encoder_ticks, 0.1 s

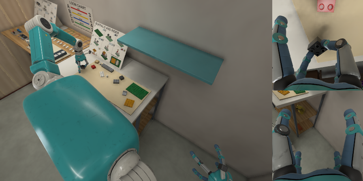R joints -11 43 53 126 107 -93 85, 302 -428 229, 57 65 -50, 50 -76 -42, 126, tips 0 -73 123, 72 0 123, 0 72 123, -72 0 123. L joints -56 128 8 88 -45 43 -67, 323 624 59, -1 0 -100, 64 -77 0, 25, tips 0 18 122, 78 0 121, 0 -20 122, -78 0 120. Torso joints 404. Base. Camera -31 -290 827, 49 41 -76, 70 -71 7
1924,2533,2652,3484,3265,984,3013,126,0,-73,123,72,0,123,0,72,123,-72,0,123,1415,3508,2140,3054,1539,2536,1281,25,0,18,122,78,0,121,0,-20,122,-78,0,120,404,0,0,2048

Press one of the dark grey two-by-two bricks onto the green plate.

1924,2533,2652,3484,3266,984,3012,126,0,-73,123,72,0,123,0,72,123,-72,0,123,1471,3472,2138,3065,1480,2582,1317,10,0,-7,106,75,0,122,0,17,95,-75,0,122,403,0,0,2048
